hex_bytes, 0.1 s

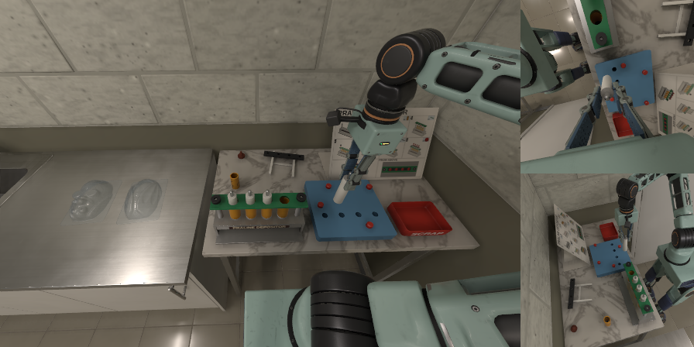R 230 373 326, 1 100 0, -3 0 100, 25. Base. Camera 647, 0 74 68, 100 0 0

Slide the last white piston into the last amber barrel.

91C81A795800800800DEF800800800
